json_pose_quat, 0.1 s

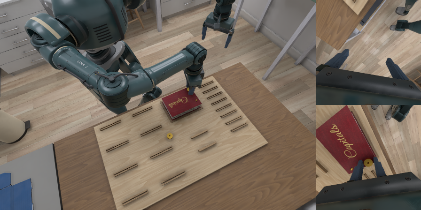R 480 24 66, 0 -1 -100, -68 73 -1, 31. L 461 300 120, 1 0 -100, -100 4 -1, 110. Base. Camera 648 -397 700, -33 37 -86, 83 56 -8
{"right": {"position": [0.480, 0.024, 0.066], "rotation": [0.003, 0.365, -0.931, 0.007], "gripper": 0.031}, "left": {"position": [0.461, 0.300, 0.120], "rotation": [0.002, -0.694, 0.720, -0.003], "gripper": 0.110}, "base": [0.000, 0.000, 0.000]}

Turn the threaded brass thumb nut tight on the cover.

{"right": {"position": [0.480, 0.024, 0.065], "rotation": [0.003, 0.448, -0.894, 0.006], "gripper": 0.016}, "left": {"rotation": [0.002, -0.694, 0.720, -0.004]}}
